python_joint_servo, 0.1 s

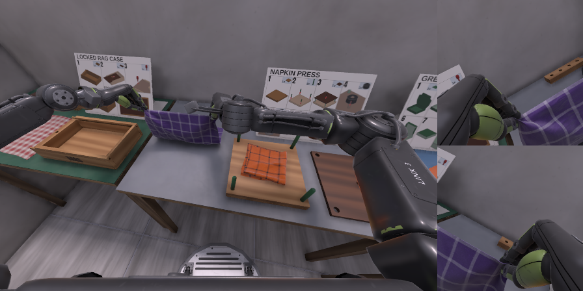R joints 86 24 -84 113 27 -80 96, 540 24 182, 41 27 -87, 91 -4 42, 0, tips 13 38 125, 21 48 125, 4 48 126, -13 47 122, -28 49 109. L joints 88 71 -85 95 105 -30 0, 582 292 185, 30 -40 -87, -86 28 -42, 0, tips 12 -41 125, 21 -49 125, 4 -47 126, -12 -47 122, -27 -49 110. Torso joints 332. Base. Head 0 48. Camera 101 2 503, 67 0 -74, 0 -100 0
right.servo_j([1.508, 0.426, -1.465, 1.975, 0.466, -1.395, 1.679])
right.gripper.move(0.000)
right.move_thumb(0.013, 0.038, 0.125)
right.move_index(0.021, 0.048, 0.125)
right.move_middle(0.004, 0.048, 0.126)
right.move_ring(-0.013, 0.047, 0.122)
right.move_little(-0.028, 0.049, 0.109)
left.servo_j([1.540, 1.234, -1.485, 1.659, 1.829, -0.532, -0.006])
left.gripper.move(0.000)
left.move_thumb(0.012, -0.041, 0.125)
left.move_index(0.021, -0.049, 0.125)
left.move_middle(0.004, -0.047, 0.126)
left.move_ring(-0.012, -0.047, 0.122)
left.move_little(-0.027, -0.049, 0.110)
torso.move(0.332)
base.move(0.000, 0.000, 0.000)
head.move(0.002, 0.836)

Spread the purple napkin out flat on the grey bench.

right.servo_j([1.475, 0.423, -1.525, 2.064, 0.430, -1.438, 1.727])
right.move_thumb(0.016, 0.052, 0.120)
right.move_index(0.021, 0.041, 0.123)
right.move_middle(0.005, 0.044, 0.124)
right.move_ring(-0.013, 0.046, 0.122)
left.servo_j([1.483, 1.319, -1.502, 1.752, 1.862, -0.507, -0.079])
left.move_thumb(0.016, -0.055, 0.120)
left.move_index(0.020, -0.042, 0.123)
left.move_middle(0.005, -0.044, 0.124)
torso.move(0.331)
